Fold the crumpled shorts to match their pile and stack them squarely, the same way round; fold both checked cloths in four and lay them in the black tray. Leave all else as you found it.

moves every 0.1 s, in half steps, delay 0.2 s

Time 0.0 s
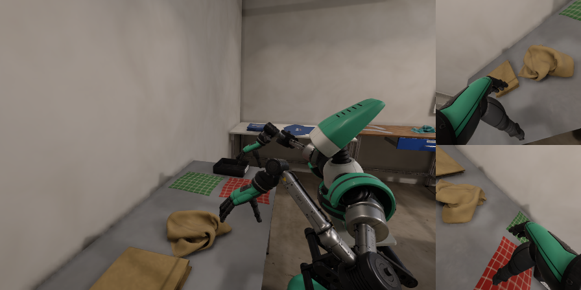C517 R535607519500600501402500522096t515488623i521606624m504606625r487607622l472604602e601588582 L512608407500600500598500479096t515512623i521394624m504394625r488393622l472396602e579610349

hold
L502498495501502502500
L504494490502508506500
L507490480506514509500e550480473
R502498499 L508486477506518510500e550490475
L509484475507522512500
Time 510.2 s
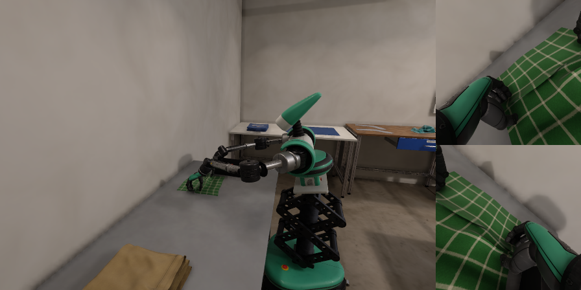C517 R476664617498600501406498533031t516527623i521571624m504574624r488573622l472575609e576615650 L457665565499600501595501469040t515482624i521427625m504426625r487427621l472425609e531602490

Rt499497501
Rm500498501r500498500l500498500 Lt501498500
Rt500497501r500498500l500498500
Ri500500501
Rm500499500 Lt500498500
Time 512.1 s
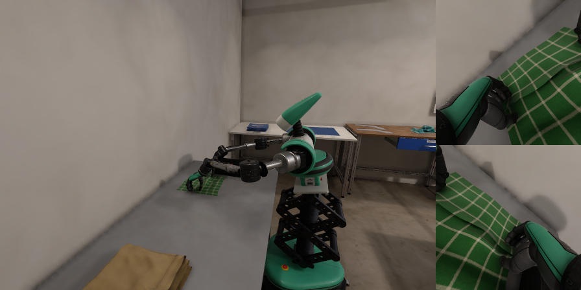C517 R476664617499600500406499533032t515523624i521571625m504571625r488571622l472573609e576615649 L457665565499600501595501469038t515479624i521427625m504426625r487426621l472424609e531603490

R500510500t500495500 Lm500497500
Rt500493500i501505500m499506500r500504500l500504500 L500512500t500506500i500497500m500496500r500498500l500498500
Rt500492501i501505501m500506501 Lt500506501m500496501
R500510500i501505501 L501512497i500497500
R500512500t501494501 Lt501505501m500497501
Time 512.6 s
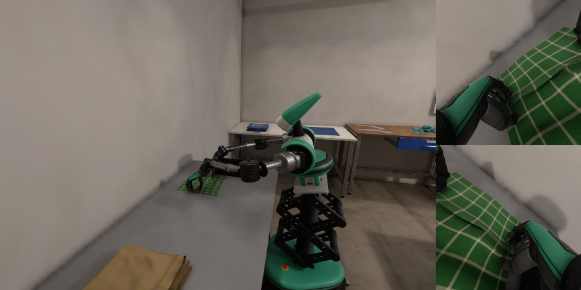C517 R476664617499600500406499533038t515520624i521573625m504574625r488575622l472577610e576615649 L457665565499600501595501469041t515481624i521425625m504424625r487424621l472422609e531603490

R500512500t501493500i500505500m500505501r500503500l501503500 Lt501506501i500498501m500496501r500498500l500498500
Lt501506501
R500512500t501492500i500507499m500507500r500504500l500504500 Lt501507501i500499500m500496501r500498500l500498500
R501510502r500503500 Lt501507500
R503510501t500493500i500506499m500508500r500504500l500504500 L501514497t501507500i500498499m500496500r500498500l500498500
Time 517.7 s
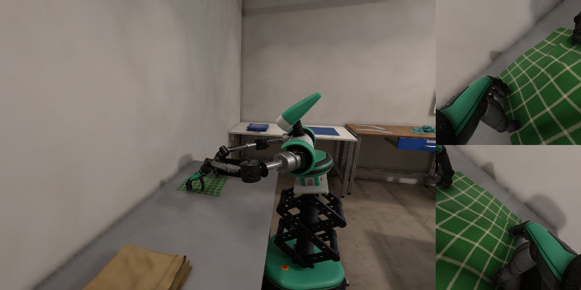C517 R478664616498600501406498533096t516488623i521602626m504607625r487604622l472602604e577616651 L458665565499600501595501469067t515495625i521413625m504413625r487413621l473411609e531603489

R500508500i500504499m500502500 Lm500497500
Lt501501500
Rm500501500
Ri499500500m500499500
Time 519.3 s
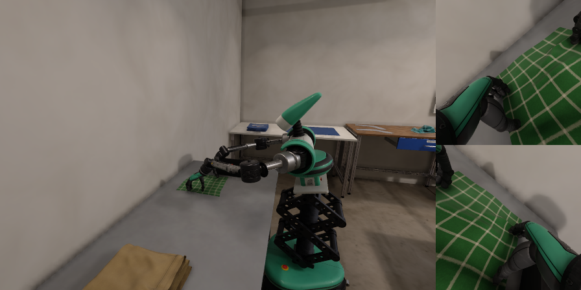C517 R478664616498600501406498533096t515488622i521604624m504606625r487606622l472604602e577616651 L458665565499600501595501469066t515493625i521413625m504412625r487413621l473411609e531603489

Rm500502499 Lt500496499i500504500m500503499r500506500l500505500
Lt500500499i500499500r500499500l499498499
R500500500 Lt500498500i500503500m500501500r500502500l499499499
L501500502t500502500i500497500r500496500l499493498
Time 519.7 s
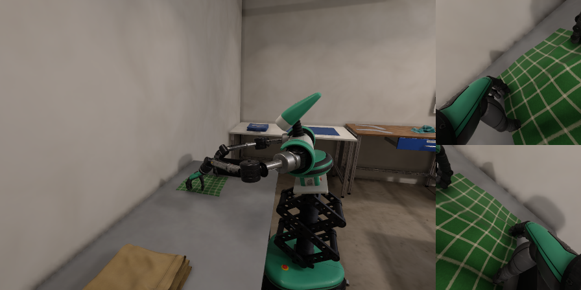C517 R478662616499600500406499533096t515489623i521604624m504603626r487606622l472604602e576615652 L458663565499600501595501469066t515494625i521415625m504411626r487415621l473415610e532602489

Ll500496499
hold
Li500499500m500501500l499496499
L503500501
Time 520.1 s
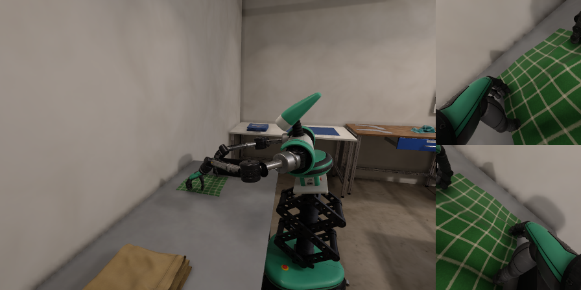C517 R478662616499600500406499533096t515489623i521604624m504605625r487606622l472604602e576615652 L458663565499600501595501469065t515493624i521413625m504412625r487413621l473414610e532602489

hold
hold
L500500500
Rt500505501i500496501m500499500r500499500l500499501 Lt500498500i500502500m500502500r500502500
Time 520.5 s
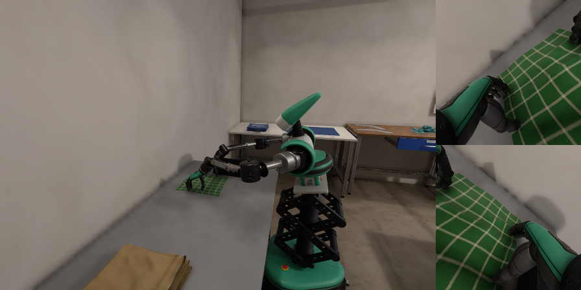C517 R478662616499600500406499533096t515489623i521604624m504605625r487606622l472604602e576615652 L458663565499600501595501469066t515494624i521413625m504413626r487412621l472410609e532602489

Rt500512501i500489501m500493500r500493500l500495503 Lt500492500i500508500m500507500r500508500l500506500
R498498501t500516501i500485501m500488500r500489500l500492504 L502500499t500488500i500513500m500512500r500512500l500511500
R496498501t500513500i500487500m500488500r500489499l500492504 Lt500497500i500502500m500501500r500506500l500506500
R496498501t500512500i500488500m500488500r500490499l500492504 L504498499t501488499i500506500m500503499r500505500l500505500
Rt500513500i500488500m500488500r500489500l500492503 Lt500499500m500504500r500503500l500501500
R498498501500498500500t500508500i500488500m500488500r500487500l500491502 L502498499t500497500m500505500l500504500
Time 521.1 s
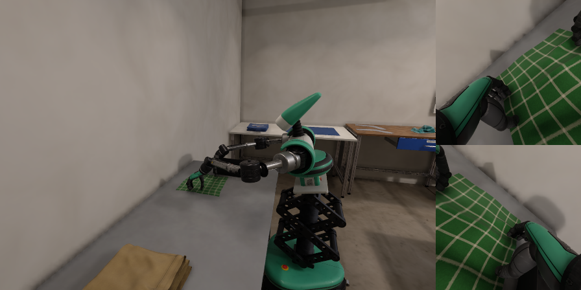C517 R478662617499600500406499533073t515504624i521590625m504594625r487596622l472597606e576615651 L458663565499600501595501469048t515485624i521422625m504422626r487422621l472420609e532602489

R496498501t500506500i500495500m500488500r500487500l500488501 L502500499i500501500m500501500
Rt500503500i500495500m500495500r500489500l500488500 Lt500487498i500506499m500502499
R496500501m500495500r500495500l500496500 L504500499t499500500i500501500m500501500l500500499
Rt500503500r500497500l500496500 L504498499t500497500i500503500m500502500
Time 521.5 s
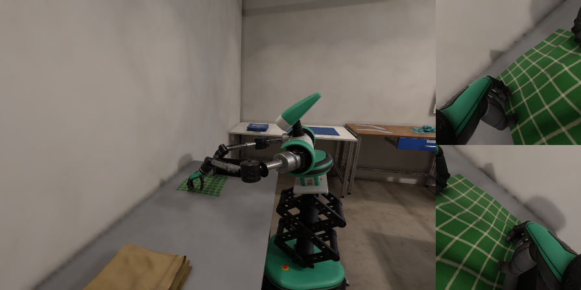C517 R477662617499600500405499532048t515515624i521577625m504580626r487581621l472585609e576615651 L458663565499600501595501469042t515482624i521425625m504424625r487425622l472423610e532602489

R498498501t499500500m500499500 Lt500506501i500497501
R498498501t500507499i500496499m500498499 Li500498500
R496498501t500499500i499500500m499500500 L502498499l500500501
R496500501500498500500t501505500i500498500m500498500 Lt500501500
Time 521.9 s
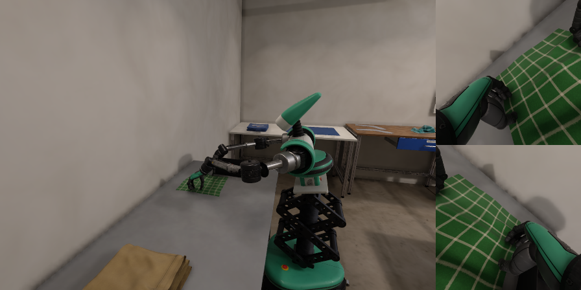C517 R477662617499600500405499532042t515518624i521574625m505575625r487575621l472577609e576615650 L459663565499600501595501469037t515478624i521428625m504425625r487425622l472423609e532602488

R496500501t500499500i500502500m500499500 L503498497
R498500501
R498498501i500502500
R498498501 L503500501500498500500
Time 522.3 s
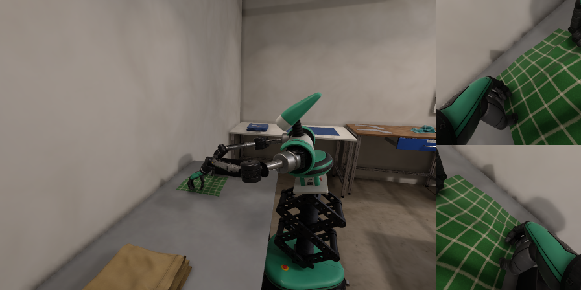C517 R476662617499600500405499531037t515521624i521572625m504574625r487575621l472577609e576615650 L459663565499600501595501469040t515481624i521426625m504426625r487425622l472423610e532602488

R496498501m500501500
L504500499
R498498501501498502500
R498498501 L504498499
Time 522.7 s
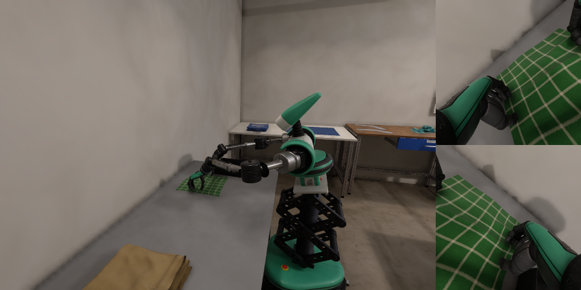C517 R475661617499600500405499531039t515520624i521574625m504574625r487575621l472577609e575614649 L459663564499600501595501470040t515481624i521426625m504426625r487425622l472423610e532602488

hold
hold
hold
hold
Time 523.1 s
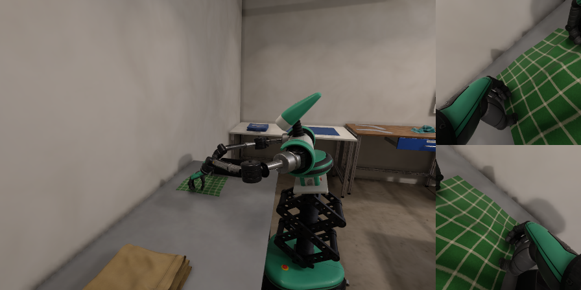C517 R475661618498600500405498530040t515520624i521574625m504575625r487575621l472577609e575614650 L460662564499600501595501470040t515481624i521426625m504426625r487425622l472423610e532602487

hold
L499498498
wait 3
R502502499 L501504502497500499500
R504506500 L503506501
R504508500 L503508503
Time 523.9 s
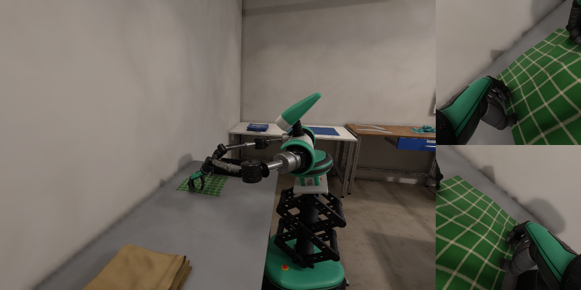C517 R475661618498600500405498530040t515520624i521574625m504575625r487575621l472577609e575614650 L460662564499600501595501470040t515481624i521426625m504426625r487425622l472423610e532602487

R504508500 L503506501
hold
hold
hold
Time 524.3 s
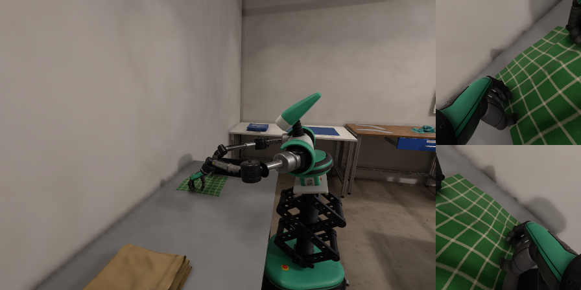C517 R475663618498600500405498530040t515520624i521574625m504575625r487575621l472577609e576615650 L460664564500600500595500470040t515481624i521426625m504426625r487425622l472423610e532602488

L500500500
R500502500 L500504500
R500506500 L500508500
R500510500 L500510500
R500510500 L500510500
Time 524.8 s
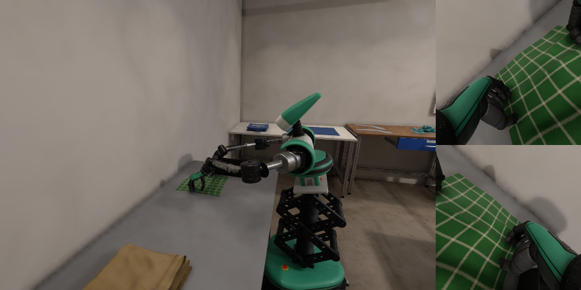C517 R475663618498600500405498530040t515520624i521574625m504575625r487575621l472577609e576615650 L460665564500600500595500470040t515481624i521426625m504426625r487425622l472423610e532603488

R500512500 L502512499
R500514500
R500514500501502497500t500499501 L500514500
hold
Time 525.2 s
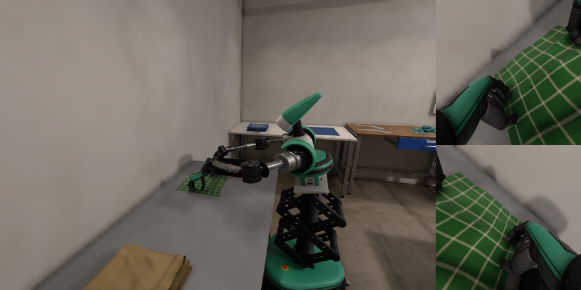C517 R476664617498600500405498530039t515520624i521574625m504575625r487575621l472577609e576616650 L460665564499600500595501470040t514480624i521426625m504426625r487425622l472423610e532603488

Rm499499501 Lm499500501
Li500500501
Rt501498501
L499514498t502500501
Rt501497500
Rt501502500i500499500m501499500r500495500l500496500 Lt501498500i500503500m500501500r500505500l500504500
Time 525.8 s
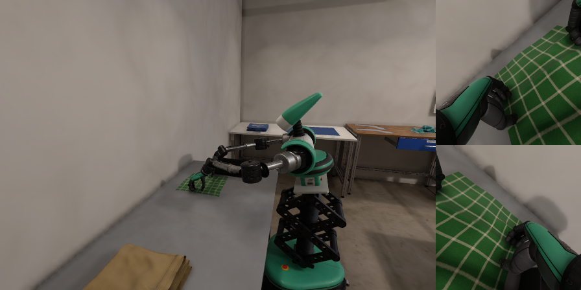C517 R476664617499600501405499531038t515521624i521574625m503574625r487575621l472577609e576616649 L460665565499600500595501470039t514481624i521426626m504426625r487425622l472423610e532603488

R500514500t501506499i500497500m501498500r500493500l500494500 L501514497t501493499i500506499m500503499r500508500l500509500
R502512499t501512498i500494499m500496499 L503514497t501488498i500508499m501504499r500508500
R504512500t502518496i500491499m500495499 L503514497
Rt502522494i500489498m500494499r500498500l500498500 L504514499500500500500t502485496i500508498m500505499r500503500l500503500
R504510500t501515495m500495499r500498500l500497500 L506514498t501489497i500508498m500505499r500503500l500503500
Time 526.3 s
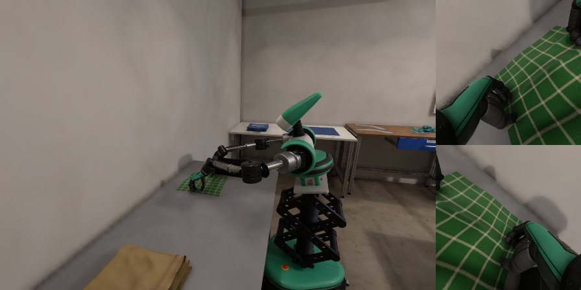C517 R476664617499600501405499531032t515524624i521572625m504572625r487569621l472571609e576616649 L461665564499600500595501470032t515476624i521430625m504429625r487432622l472430610e532603488

R504510499t500509498i500493499m500495500r500496500l500496500 Lt501491498
R506510498t500500501i500497500r500495500l501495500 L505512496t500497500m500502501r500503500l500503500
R506512498t500498502 L506512498t500496500i500504500m500502501r500503500
Rt500496502m500498500r500496500l500496500 L506512498t500498500i500503500m500502501l500503500
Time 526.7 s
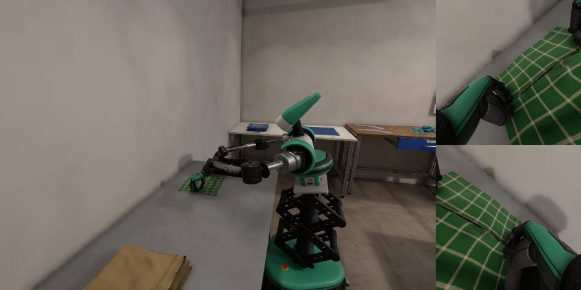C517 R476664617498600501405498531004t517544618i521562623m504565623r487566621l472568609e576616650 L461665564498600500595502470010t516462621i521438623m504435623r487436622l472434610e533603487

R504512500499500498500m500499501l500497500 L506514498t500495499i500505500m500503500r500503500l500503500
R506514500t499497502i500500501r500498500 L506514498t500497499r500503500l500503500
Rt500502500i500498500m500499500r500498500l500498500 L507516497t500496499m500503500l500503500
R506514498m500498500 Lt500498500r500503500
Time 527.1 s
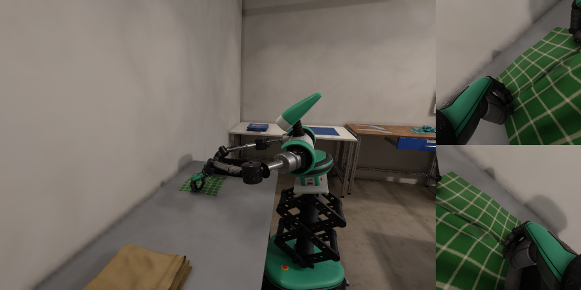C517 R477664617498600501405498531005t516541621i521561623m504562624r487561621l472563609e576617651 L462665564498600501595502470006t516460621i521440624m504437624r487439622l472437610e533603487

R506514500t500507498i500495499m500497500r500498500l500498500 L505516496t501495499i500505499m500503500l500502500
L505516496
R504514500t501512495i499492498m500495499 L507516495t501490496i500508498m500503499r500502500l500502500
R506514498i499491497m500495499r500498500l500498500 L507516497499500498500m500503500l500502500
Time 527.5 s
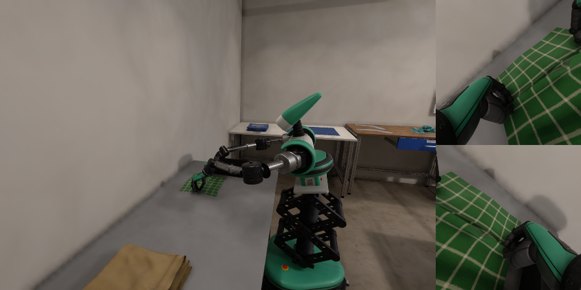C517 R478664617498600501405497531003t517543621i521560624m504561624r487559621l472561609e577617652 L462665564498600501595502470002t516459621i521442624m504440624r487442622l472440610e533603486

Rt501515493i499489496m500494498 Lt502486494i499510497m500504499r500502500
R504514500 L506514498t502486494i499511497
R504514500t502518491i500486495m501494498r500499500l500499500 L505516496t503480491i499514495m500506498l500501500
R506514500t502519490m501494498r500499500l500499500 L505516496m500507498r500501500l500502500
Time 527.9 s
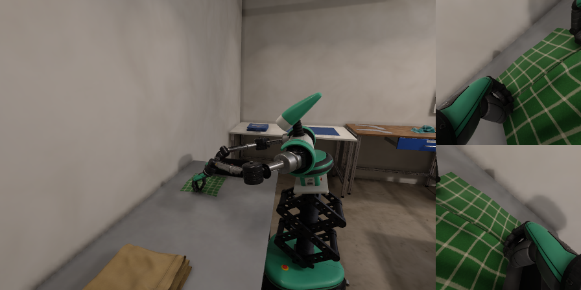C517 R479664617498600501405498531000t517545620i520559624m504558624r487558621l472560609e577617652 L463665564497600501595503470000t515457621i521443624m504442624r487444622l472442610e534603485

Rt502520490i500485495 L505516496t503479490i499516494m500508498r500502500
R504514500m500494498r500499500l500499500 L507516495t503479489m501509497l501502500
R504514499i499484495m500493498r500499500l500499500 Lt503479489i498518493r500503500l501502500
Rt502520489i499483494m500493497r500498500l500498500 Li498518493m501507497l500503500
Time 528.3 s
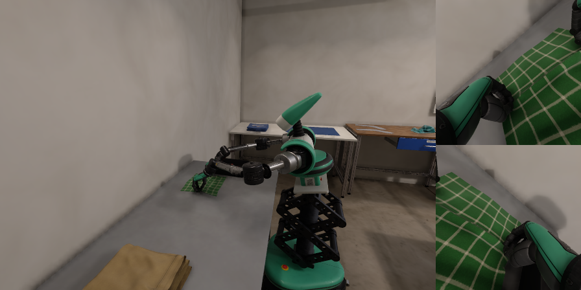C517 R479664616498600501405497531000t517546620i521559624m505557624r487556621l472558609e577617653 L464665564497600501595503470000t515455621i522443625m504443624r487445622l472444610e534603485

Rm500492497r500498500 L501516497t503480490r500502500
Rt502521489i499483493r500498500l500498500 Li499518493m500507497
Lt503479489i498518492r500501500
L502516499i497519492m500508496r500501500l500501500
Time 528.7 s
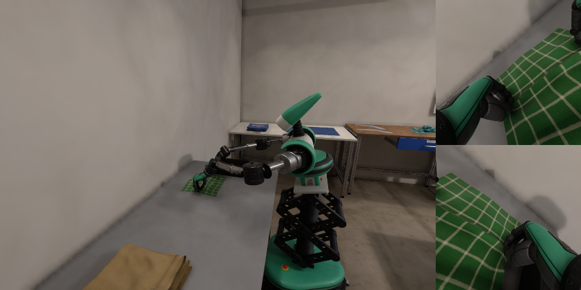C517 R480664616497600501405497531000t517546620i521559625m504556624r487554622l472556609e578617653 L464665563497600501595503470000t516453620i522444625m505445624r487448622l472447610e534603484

Lr500502500
Lt503479489
hold
Ll500501500
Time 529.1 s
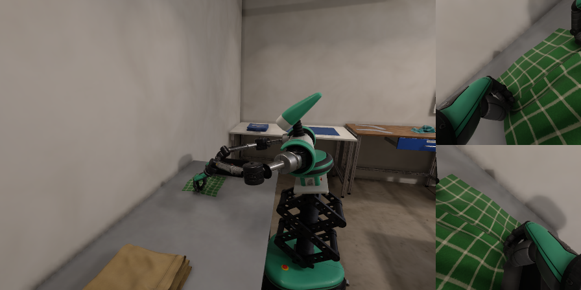C517 R480664616498600501405497531000t517547621i520559625m504556624r487553622l472555609e578617653 L464665564498600501595503470000t515452620i523445625m504447624r487449622l472448610e534603485

Rt502521489 Lt504478488i497519492m501507497
R501514502 L500514496
R501510502 L501512497
R501506502i500482493r500499500 L499506498i492514494m500508497r500502500l501501500
R501498502 L499498498t503477488
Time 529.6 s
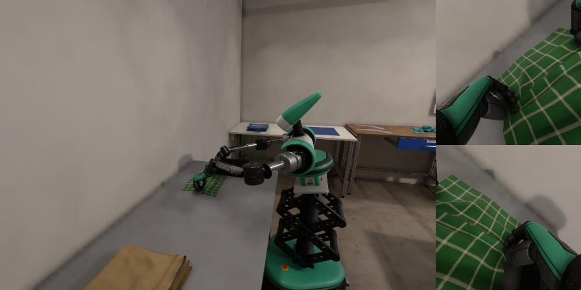C517 R480664616498600501405498531000t517547621i520559625m504556624r487553622l472555609e578617653 L464665563498600501595502470000t516452621i528449625m505447624r487450622l472449610e534603485

R501490502t502522488l500499500 L501490497i492515493
R501484502m501492497 L501482497i495517492
R503478501i499482493 L501478497t504477487l500501500
R503478501i499481492r500499500 L500478500i497519491
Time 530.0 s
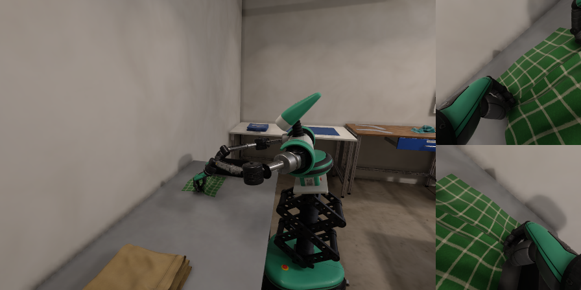C517 R480663616499600501405499531000t517548621i521559625m504554624r487552622l472555609e577617653 L464664563499600500595501470000t515451621i523447626m504448625r487452622l473450610e534603484

R501478502t502518490i499480492l500499500 L500478500
R500480500i498483493r500499500 L500478500i499519491m501508496
R500480500t499487507i498500501m500503503r500498500l500497500 L499480498r500501500
R500486500t499490507i497497501m500500503r500495500l500495500 L500488500t505480488
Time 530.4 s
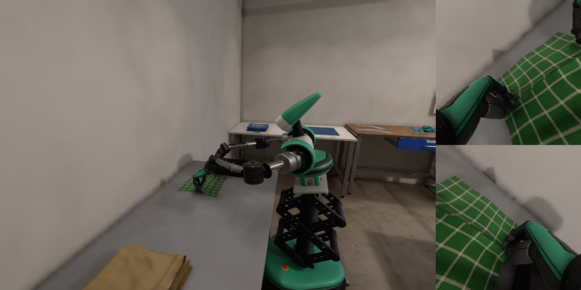C517 R480659617499600501405499531000t516554618i524556625m504550623r487552622l472554609e577615654 L464659563499600500595501469000t514449620i523450625m504449624r487452622l473451610e534602484

Rt499490505i499495500r500499500l501500500
Ri499492499m500501501r500501500 Lm500508496r500496500l500496500
Rt500505498i499489496m500498499
R500498500t500499501i499494498m500500499l500501500 L500500500
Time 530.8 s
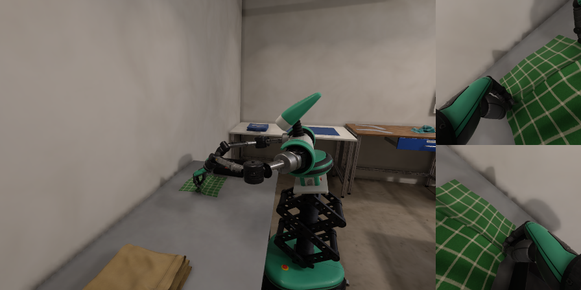C517 R480656617499600501405499531000t516549622i522558627m504549625r487549622l472551609e577614654 L464657563499600501595501470000t513450620i520449625m505448625r487453622l473451610e535601484

Rt499496501i500498498m499503500r500503500l499502500 Lt505485491i500512494m500504497r500496500l499496500
R500500500500502500500t499484503i500506500m499508501r500512501l499507501 L500498500500502500500t502507501i501494501m500492501r500488501l498487502
R500502500500504500500t500477502i501515500m499518502r500516501l498519501 L497500499500504500500t501531504i502475503m499474502r500478501l498475501
R500502500500506500500t499473502i500517500m499521502r500519500l500520500 L497500499500506500500t500539504i500467502m500471502r500476500l500474500
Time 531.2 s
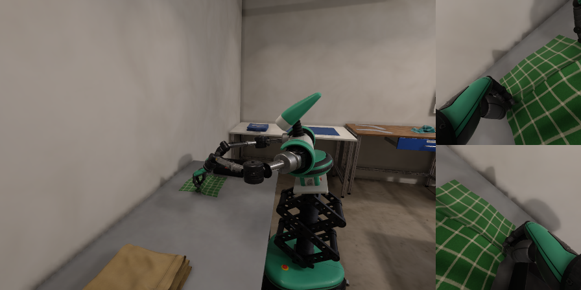C517 R480656617499600501405499531000t516550622i522557627m504550625r487551622l473553609e577614654 L464657563499600500595501470000t513449620i521449625m504448624r487449622l473447610e534601484

R499500498500506500500t500480499i500514499m500514499r501512499 L497502499500506500500t500535503i500480501r501484499
R499500498500506500500t499488499m501511499r500509499l501508499 L496500500500506500500t500518500i499488498m501490499r501490499l502491498
R499500498500506500500t500494500i499502499r500505500l501505499 L495500498500506500500r500493499l501496499
R498502501500508500500 L496500500500506500500t501501500i499497499
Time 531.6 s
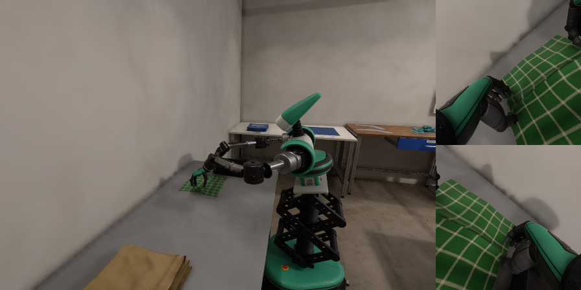C517 R480656616499600501406499535036t515522624i522575626m503570625r488572622l472574610e577614653 L464657563499600500594501466051t514486624i523420627m503419626r488423622l472418610e535601483

R498502501500508500500t500500501m500501500 L497502499500506500500
R500500500500506500500 L496500500500506500500t501499501i499501500r500499500
R499500498500506500500 L495500498500506500500
R499500498500506500500 L496500500500506500500
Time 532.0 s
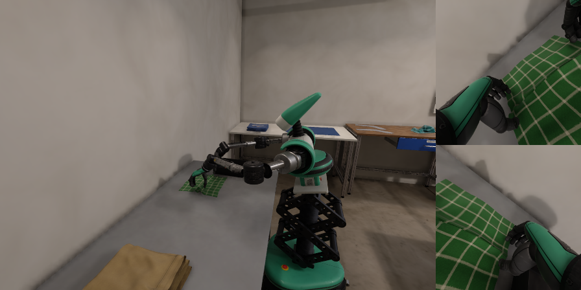C517 R479656617499600501408499540042t515518625i521575625m504575625r487575622l473578609e576614651 L463657563499600501592501462057t514489624i521417626m504417625r487417621l472415609e535601483

R497500499500508500500 L497500499500508500500
R498500501500508500500 L496500500500506500500
R500500500500506500500 L495500498500506500500
R499500498500506500500 L496500500500506500500
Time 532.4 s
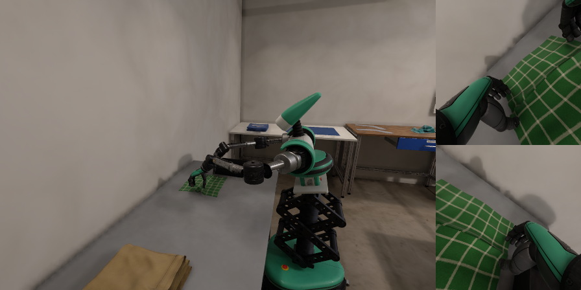C517 R479657616499600501410499544042t515519625i521575625m504575625r487575622l473578609e575614650 L462657562499600501590501457056t515489625i521418626m504417625r487417621l472415609e535601483

R499500498500506500500 L497500499500506500500
R499500498500506500500 L496500500500506500500
R498500501500506500500 L496500500500506500500
R498500501500506500500 L497498499500506500500
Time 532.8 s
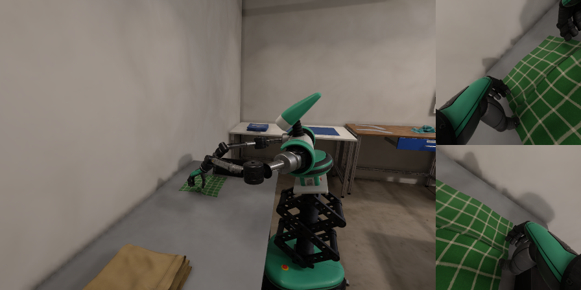C517 R479657616499600500412499547042t515519625i521575625m504575625r487575622l473578609e575614648 L461657562499600500589501454056t515489625i521418626m504417625r487417621l472415609e535602484

R500502500 L499502498
R502506499 L499506498
R502512499 L500510500
R500512500500502500500 L500512500500502500500
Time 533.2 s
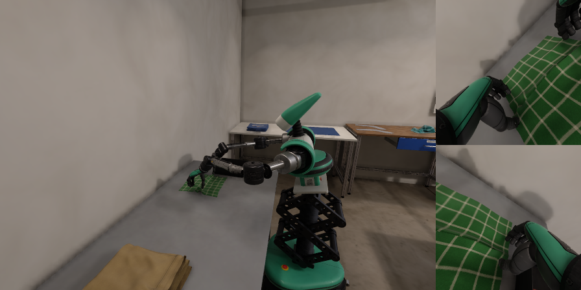C517 R478657616499600500414499550042t515519625i521575625m504575625r487575622l473578609e574614647 L460658562499600501587501451056t515489625i521418626m504417625r487417621l472415609e535602484

R500512500 L500512500
R500512500 L500512500
R500512500 L500512500
R500510500500502500500 L500512500500502500500
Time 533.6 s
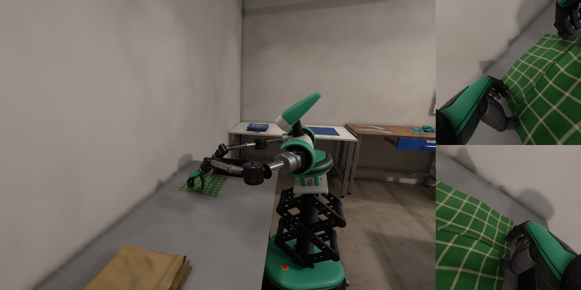C517 R478660616499600501414499551042t515519625i521575625m504575625r487575622l473578609e575615647 L460660562499600500587501450056t515489625i521418626m504417625r487417621l472415609e534603484

R500508500 L500510500
hold
L500500500
hold
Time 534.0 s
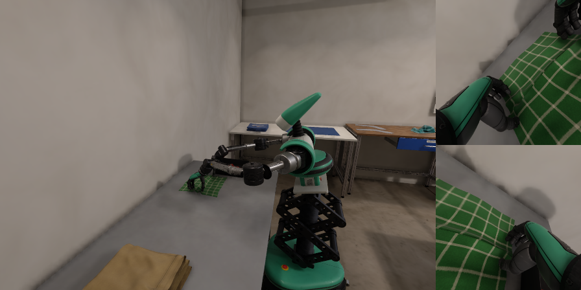C517 R478662616499600501415499552042t515519625i521575625m504575625r487575622l473578609e575616646 L460663562499600500586501449056t515489625i521418626m504417625r487417621l472415609e534603484

hold
R501504497 L498504501
R500508494 L497508503
L499508503
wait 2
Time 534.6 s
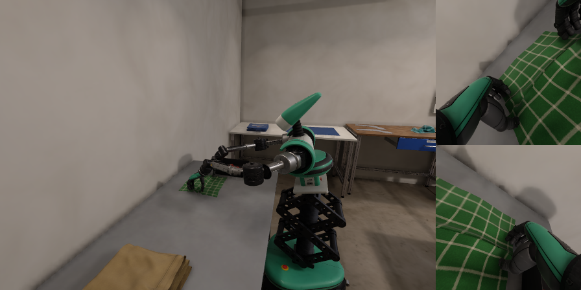C517 R478663616499600501415499552042t515519625i521575625m504575625r487575622l473578609e575616646 L459663562499600500586501449056t515489625i521418626m504417625r487417621l472415609e534604485

hold
R501502502 L500502500
R500506500 L500506500
R500510500 L500510500
R502510499 L500510500
